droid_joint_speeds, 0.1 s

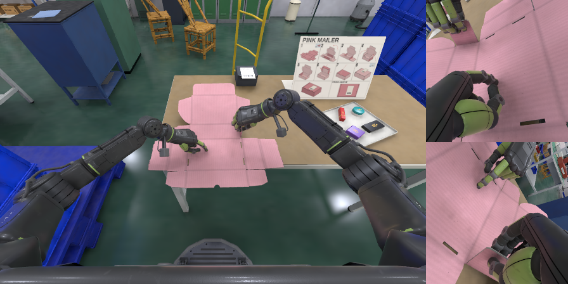R joints 53 32 -52 76 82 -63 -71, 577 -127 869, 34 2 -94, -2 100 1, 0, tips 16 44 120, 21 58 124, 4 59 124, -12 59 122, -28 61 109. L joints 45 35 -57 87 75 -55 -33, 498 91 806, 1 -6 -100, -37 93 -6, 0, tips 33 -78 95, 29 -110 121, 6 -40 64, -10 -38 58, -22 -38 54. Torso joints 431. Base. Head 0 52. Camera 96 -1 1393, 61 0 -79, 0 -100 0

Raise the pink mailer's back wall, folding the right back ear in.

[-0.08, 0.09, 0.00, 0.19, -0.03, 0.03, 0.09, 1.00, 0.000, 0.000, 0.000, 0.001, -0.003, -0.010, 0.000, 0.000, 0.000, 0.000, 0.000, 0.000, 0.000, 0.000, 0.000, 0.00, 0.00, 0.00, 0.00, 0.00, 0.00, 0.00, 1.00, 0.000, 0.000, 0.000, 0.003, 0.011, 0.010, 0.000, 0.000, 0.000, 0.000, 0.000, 0.000, 0.000, 0.000, 0.000, 0.000, 0.000, 0.000, 0.00, 0.00, 0.00]
